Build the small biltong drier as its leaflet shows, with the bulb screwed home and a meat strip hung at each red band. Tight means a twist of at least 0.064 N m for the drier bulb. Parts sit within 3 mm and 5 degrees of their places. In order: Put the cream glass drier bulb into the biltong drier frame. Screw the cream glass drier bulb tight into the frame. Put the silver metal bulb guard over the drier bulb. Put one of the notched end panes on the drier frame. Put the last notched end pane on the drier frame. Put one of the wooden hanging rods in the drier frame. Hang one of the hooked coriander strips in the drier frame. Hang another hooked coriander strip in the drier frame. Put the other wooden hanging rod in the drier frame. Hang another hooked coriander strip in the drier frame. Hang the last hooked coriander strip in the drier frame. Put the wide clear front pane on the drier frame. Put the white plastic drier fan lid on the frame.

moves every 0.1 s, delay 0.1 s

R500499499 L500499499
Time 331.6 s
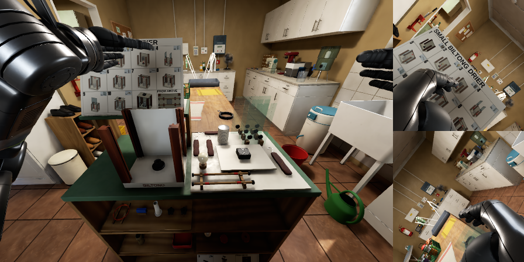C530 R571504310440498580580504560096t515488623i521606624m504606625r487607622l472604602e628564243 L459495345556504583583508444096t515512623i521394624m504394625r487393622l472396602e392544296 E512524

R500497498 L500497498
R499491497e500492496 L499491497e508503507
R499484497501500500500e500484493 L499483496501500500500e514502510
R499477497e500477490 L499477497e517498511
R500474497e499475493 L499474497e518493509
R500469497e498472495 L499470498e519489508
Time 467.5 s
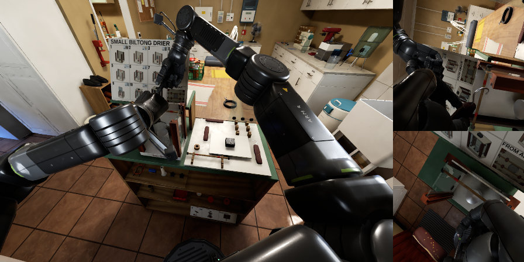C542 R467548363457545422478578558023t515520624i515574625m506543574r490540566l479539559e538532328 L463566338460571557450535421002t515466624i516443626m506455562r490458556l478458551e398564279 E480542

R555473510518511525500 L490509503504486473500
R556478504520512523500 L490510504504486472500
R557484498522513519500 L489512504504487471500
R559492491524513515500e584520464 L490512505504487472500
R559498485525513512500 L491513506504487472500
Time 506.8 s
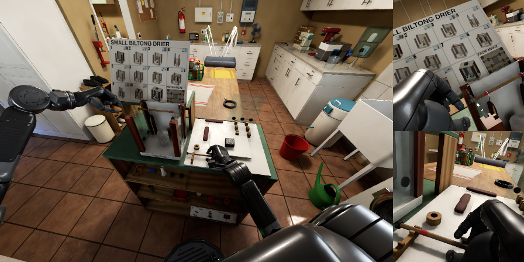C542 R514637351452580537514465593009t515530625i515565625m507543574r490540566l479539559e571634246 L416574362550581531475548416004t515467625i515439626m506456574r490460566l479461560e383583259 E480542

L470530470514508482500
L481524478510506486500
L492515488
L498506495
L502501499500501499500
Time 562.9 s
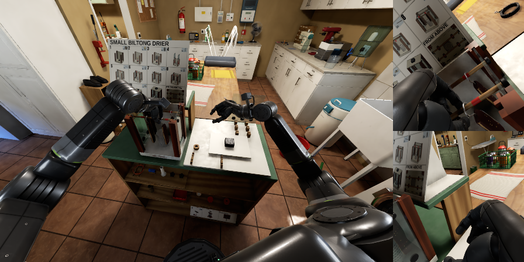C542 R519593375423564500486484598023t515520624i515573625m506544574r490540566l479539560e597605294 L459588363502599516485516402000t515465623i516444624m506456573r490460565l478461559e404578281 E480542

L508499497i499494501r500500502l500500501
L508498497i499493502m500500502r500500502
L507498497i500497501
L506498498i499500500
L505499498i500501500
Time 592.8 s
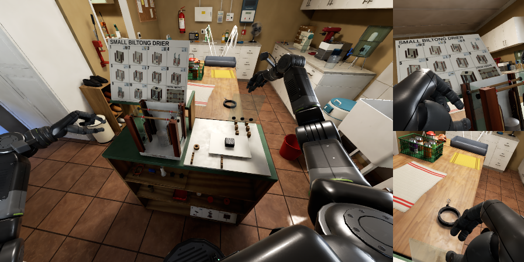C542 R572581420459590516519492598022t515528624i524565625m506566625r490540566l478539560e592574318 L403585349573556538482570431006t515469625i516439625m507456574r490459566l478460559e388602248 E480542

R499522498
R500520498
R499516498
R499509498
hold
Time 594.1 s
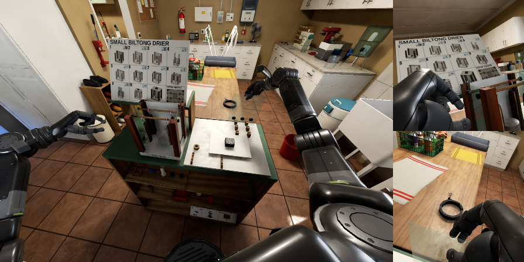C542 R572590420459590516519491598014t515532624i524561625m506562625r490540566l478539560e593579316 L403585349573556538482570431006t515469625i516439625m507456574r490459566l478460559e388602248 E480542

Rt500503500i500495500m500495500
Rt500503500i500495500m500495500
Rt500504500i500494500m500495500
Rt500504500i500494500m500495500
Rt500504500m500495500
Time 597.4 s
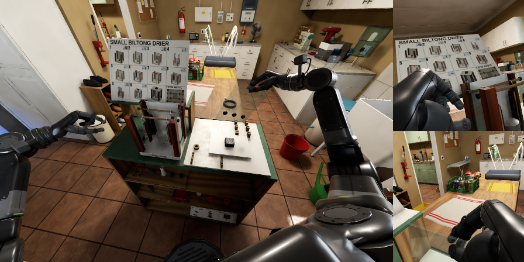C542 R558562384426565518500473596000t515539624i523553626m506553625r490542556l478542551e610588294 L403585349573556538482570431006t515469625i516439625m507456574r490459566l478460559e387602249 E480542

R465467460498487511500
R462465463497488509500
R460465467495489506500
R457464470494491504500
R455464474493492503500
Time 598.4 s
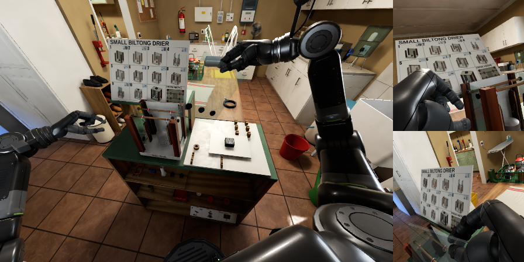C542 R515530356418556486477491597000t515539624i523553626m506553625r490543556l478542551e598571314 L403585349573556538482570431006t515469625i516439625m507456574r490459566l478460559e388602249 E480542

R442472491494503491500
R441475492495505489500
R439478494496507487500
R438482496497509485500
R437485497499511484500
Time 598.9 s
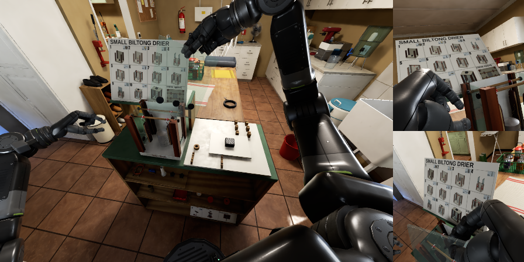C542 R487520354429569487485503599000t515539624i523552625m506553625r490543556l478542551e572550329 L403585349573556538482570431006t515469625i516439625m507456574r490459566l478460559e388602248 E480542

R436490498500514483500
R436495499502516481500
R437501500504517480500e435448487
R438507501506517479500e437447478
R449511502507516482500e446456475
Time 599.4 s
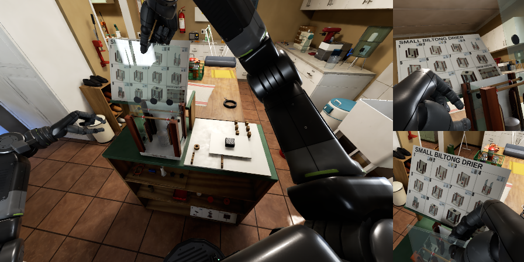C542 R458520354454588504511501599000t514539624i523552625m506553625r490543556l478542551e541526326 L404585349573556538482570431006t515469625i516439625m507456574r490459566l478460559e388602248 E480542

R464515501506513487500e459471479
R481513501504508492500e476485487
R494507501e490494494
R501502501 L503499500500500500500
hold
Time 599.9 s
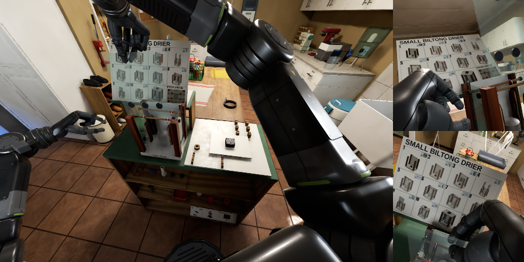C542 R448525356467593515522493597000t515539624i523552625m506553625r490543556l478542551e530518321 L404585349573556538482570431006t515469625i516439625m507456574r490459566l478460559e389602248 E480542

L501498499
hold
hold
R502499499
hold
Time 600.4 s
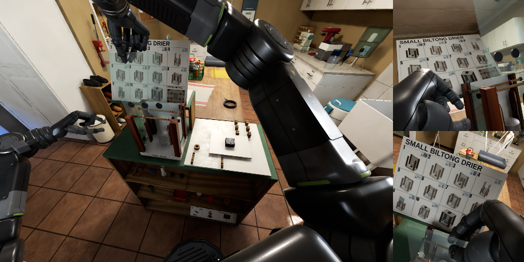C542 R448525356467593514522493597000t515539624i523552625m506553625r490543556l478542551e530518320 L404585349574556538483570431006t515469625i516439625m507456574r490459566l478460559e389602248 E480542

hold
R503499499
hold
hold
R502499500500501500500
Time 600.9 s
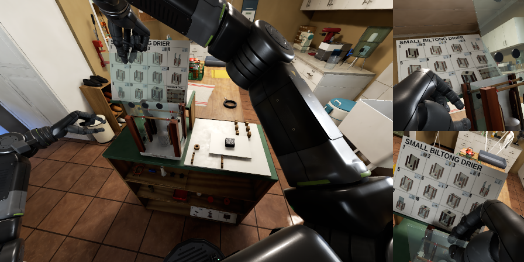C542 R448526356467593514522493597000t515539624i523552625m506553625r490543556l478542551e530518321 L404585349574556538483570431006t515469625i516439625m507456574r490459566l478460559e388602248 E480542

R502501500e501496498
R503502500501501500500e503494498
R503502500501501499500e503495498
R503502500501501499500e501497499
R502502500 L502499499
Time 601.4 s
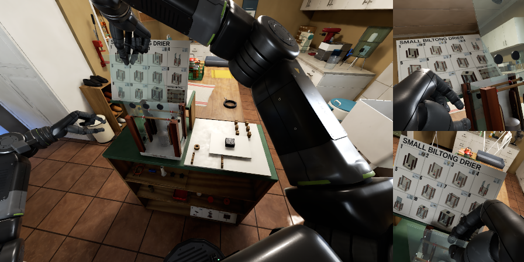C542 R448527356468593516524492597000t515539624i523552625m506553625r490543556l478542551e531516320 L404585349574556538483570431006t515469625i516439625m507456574r490459566l478460559e388602248 E480542

R502501499500501500500t503515495
hold
hold
hold
R502498499
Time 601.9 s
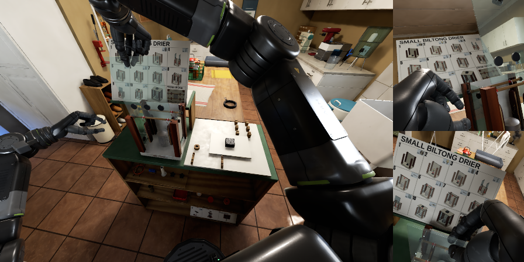C542 R448528356468593516525492597000t515539624i523552625m506553625r490543556l478542551e531516320 L404585349574556538483570431006t515469625i516439625m507456574r490459566l478460559e389602248 E480542

hold
R503498500
hold
hold
hold
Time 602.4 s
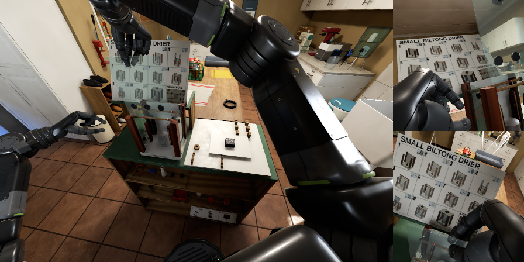C542 R449528356468593516525492597000t515539624i523552625m506553625r490543556l478542551e531516320 L404585349574556538483570431006t515469625i516439625m507456574r490459566l478460559e388602248 E480542

hold
hold
R501499498
hold
R501501498
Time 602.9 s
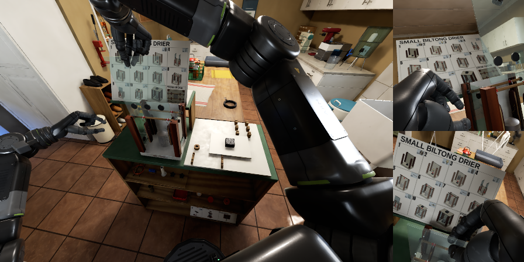C542 R448528356468593516525492597000t515539624i523552625m506553625r490543556l478542551e531516320 L404585349574556538483570431006t515469625i516439625m507456574r490459566l478460559e388602248 E480542

R502502499
R502503499
R502503499
R502503499
R502502499
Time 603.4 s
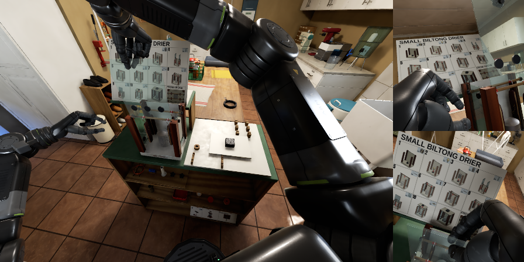C542 R448530356468593516525492597000t515539624i523552625m506553625r490543556l478542551e531517321 L404585349574556538483570431006t515469625i516439625m507456574r490459566l478460559e388602248 E480542

R501501499
R499500499
R498499500
R498498500
hold
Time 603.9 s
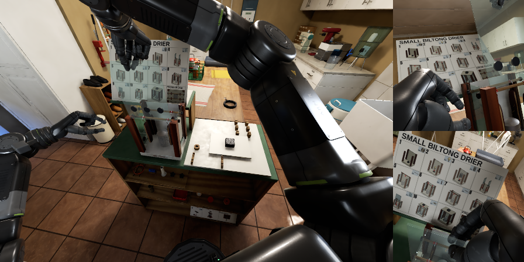C542 R447531357468593516525492597000t515539624i523552625m506553625r490543556l478542551e530518321 L404585349574556538483570431006t515469625i516439625m507456574r490459566l478460559e388602248 E480542

hold
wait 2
R502498499501499500500
hold
R502499500500499500500
R502499500
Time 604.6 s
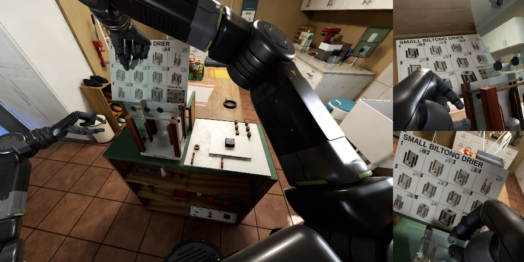C542 R447531357468593516524491597000t515539624i523552625m506553625r490543556l478542551e530518321 L404585349574556538483570431006t515469625i516439625m507456574r490459566l478460559e388602248 E480542

hold
hold
hold
R502500498
R502501499
R502503499
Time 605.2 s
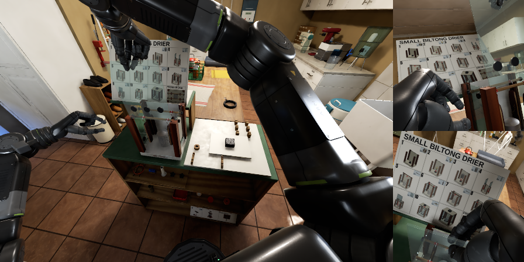C542 R447531357468593516523492597000t515539624i523552625m506553625r490543556l478542551e530518321 L404585349574556538483570431006t515469625i516439625m507456574r490459566l478460559e389602248 E480542

R502505500
R502505499
R502503499
hold
R502499499
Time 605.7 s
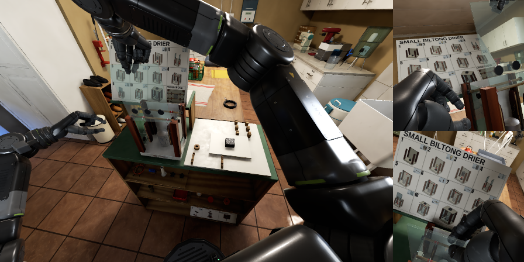C542 R447534357468593516523492597000t515539624i523552625m506553625r490543556l478542551e531519322 L404585349574556538483570431006t515469625i516439625m507456574r490459566l478460559e388602248 E480542

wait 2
R505503498501500502500
R507508498501500504500
R509513498501500504500
R509516498500500504500
R508522498500500503500
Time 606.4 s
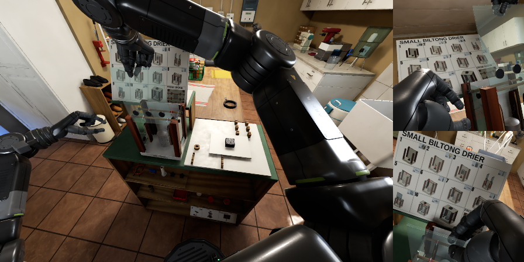C542 R449537356464592517524491597000t515539624i523552625m506553625r490543556l478542551e536523325 L404585349574556538483570431006t515469625i516439625m507456574r490459566l478460559e388602248 E480542

R506527498e512513507
R504535498500500501500
R503542498
R502546499
R502548500
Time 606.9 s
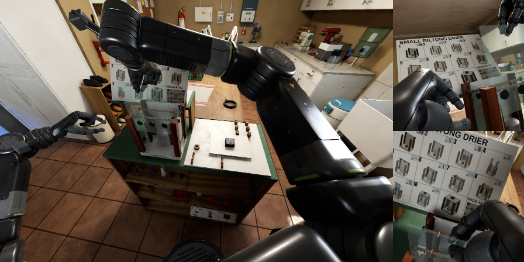C542 R450554356462591517524492597000t515539624i523552625m506553625r490543556l478542551e540532329 L404585349574556538483570431006t515469625i516439625m507456574r490459566l478460559e388602248 E480542

R502547500e503523506
R502547499
R502542499
R502538498
R502528499
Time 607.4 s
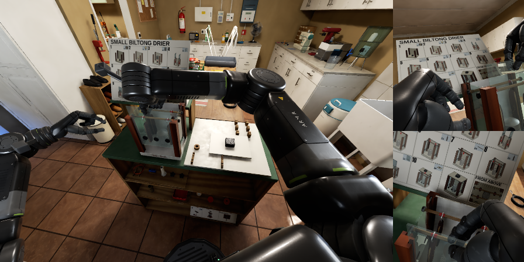C542 R450574356462591517524492597000t515539624i523552625m506553625r490543556l478542551e541541331 L404585349574556538483570431006t515469625i516439625m507456574r490459566l478460559e388602248 E480542

R501520499
R501513499
R502511499e499503500
R502507499
hold
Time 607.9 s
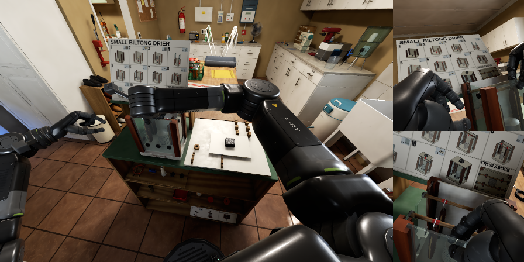C542 R450585356462591517524492597000t515539624i523552625m506553625r490543556l478542551e541546331 L404585349574556538483570431006t515469625i516439625m507456574r490459566l478460559e388602248 E480542

Rt502515494i499493497
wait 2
Rt501508498i499496499m500496499
Rt500499500i499500500m500499500
Ri499501500m500501500
Rt500498500i500502500m500502500
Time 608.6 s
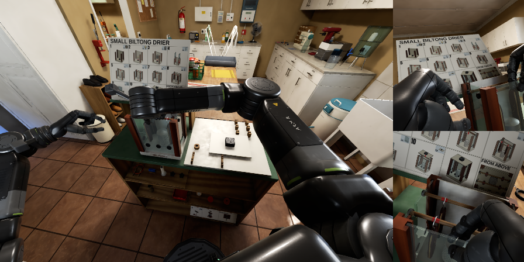C542 R450585356462591517524492597001t515537624i523553626m507554626r490543556l478542551e541546331 L404584349574556538483570431006t515469625i516439625m507456574r490459566l478460559e388602248 E480542

Rt500498500i500502500m500503500
Rt500498500i500503500m500503500
Rt500496500i500506500m500505500r500498503l501498502
Rt500498500r500497504l500499503
Rr500498506l501498506
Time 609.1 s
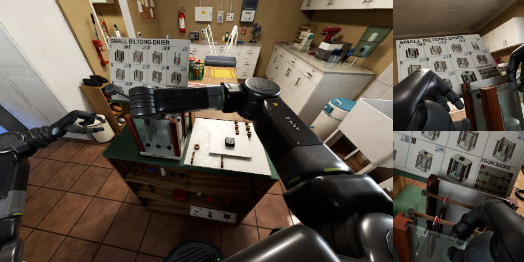C542 R450585356462591517524492597008t515535624i523557626m506558625r490542557l478542551e541546331 L404584349574556538483570431006t515469625i516439625m507456574r490459566l478460559e388602248 E480542

Rl500499504
Rr500500503
Rr500500502l500500502
R501494499r500500502
R501485499r500500502
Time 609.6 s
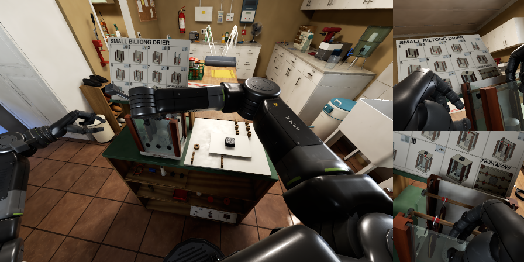C542 R450584356462591517524492597012t515533624i523561626m507561625r490540564l478540558e541546331 L404584349574556538483570431006t515469625i516439625m507456574r490459566l478460559e388602248 E480542

R501478499r500500502l500500501
R502476500
R502482499
R502489499l501499501
hold
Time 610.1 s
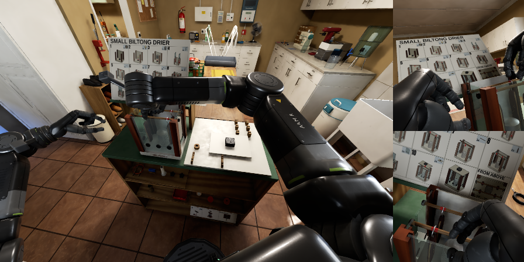C542 R450576356462591517524492597012t515533624i523561626m507561625r490540566l478540559e541543331 L404584349574556538483570431006t515469625i516439625m507456574r490459566l478460559e388602248 E480542

hold
hold
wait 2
R501499499e496518502
Re493537503 Le501497501
Re489550501
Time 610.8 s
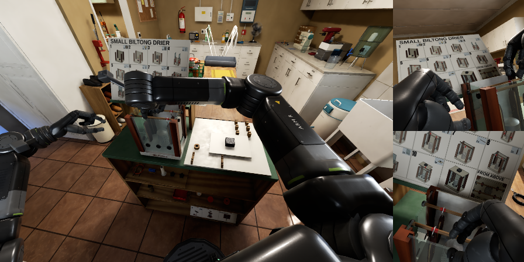C542 R450576356462591517524492597012t515533624i523561626m507561625r490540566l479539560e540549332 L404585349573556538483570431006t515469625i516439625m507456574r490459566l478460559e388602248 E480542

Re488551498
R502500500501500500500e484551494
Re480550490
Re478546487
R501499499e476544484
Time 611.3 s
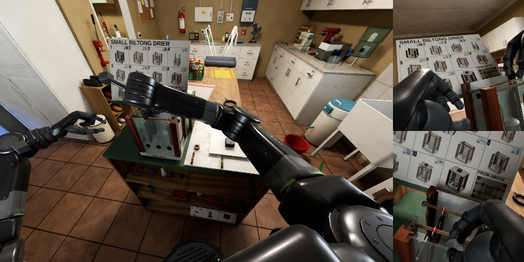C542 R450577356462591517523492597012t515533624i523561626m507561625r490540566l479539560e533572328 L404585349574556538483570431006t515469625i516439625m507456574r490459566l478460559e388602248 E480542

Re474541481
Re473538478
Re471535474
Re470532472
Re472525474
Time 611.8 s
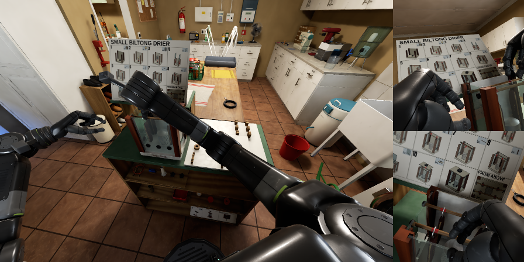C542 R450577356462591517523492597012t515533624i523561626m507561625r490540566l479539560e520590318 L404585349573556538483570431006t515469625i516439625m507456574r490459566l478460559e388602248 E480542

R502500499
hold
hold
hold
hold
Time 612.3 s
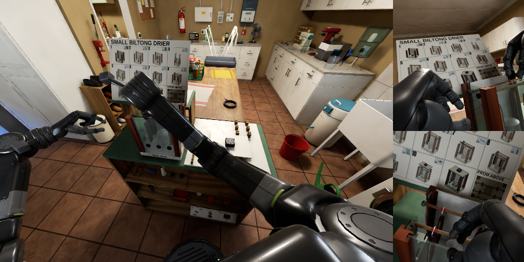C542 R450577356462591517524492597012t515533624i523561626m507561625r490540566l479539560e516593314 L404585349574556538483570431006t515469625i516439625m507456574r490459566l478460559e388602248 E480542

R508493505502496504500t500496500i500503500m500503500e512501505
R518487511505492507500t500491500i500509500m500509500e529502512
R534483519508488512500t500486500i500514500m500514500e555504520
R545483523509486515500t500483500i500517500m500517500e574506519
R554488523508485517500t500482500i500518500m500518500e579514509
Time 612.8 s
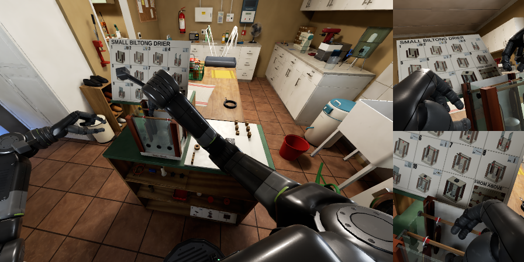C542 R458572361451585519514486598033t515523624i523571626m507571626r490540566l479539560e526594318 L404585349574556538483570431006t515469625i516439625m507456574r490459566l478460559e389602249 E480542

R558494520506486516500t500486500i500513500m500513500e573522494
R559504516504488514500e565528483
R557510513503491512500e559526477
R557517510501494510500
R556521508499496508500
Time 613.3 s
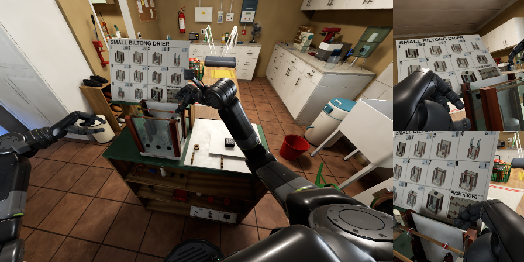C542 R483573370430570513499480598065t515506624i524587626m507587626r490540566l479539560e559604315 L403585349574556538483570431006t515469625i516439625m507456574r490459566l478460559e388602248 E480542

R555525505497497505500
R554528504496499504500
R551530502496501502500
R550532500496502501500
R548533499495503499500
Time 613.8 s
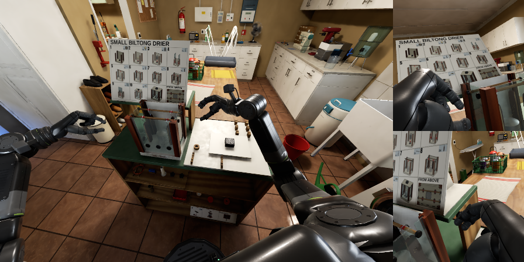C542 R510587372425565508498485599066t515506624i524587626m507587626r490540566l479539560e584612298 L403585349573556538483570431006t515469625i516439625m507456574r490459566l478460559e388602248 E480542

R548534499494503498500
R547535498494504497500
R546535498494505497500
R545535498494506496500
R544535498495507494500
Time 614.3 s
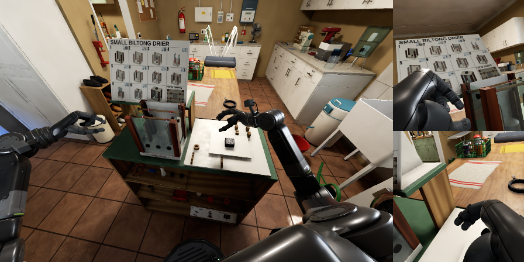C542 R532604372428569507505495600066t515506624i524587626m507587626r490540566l479539560e596614283 L403585350573556538483570431006t515469625i516439625m507456574r490459566l478460559e388602249 E480542

R543536498495507493500
R539535499496507493500
R529530500497506494500
R518523500498504495500
R507513500
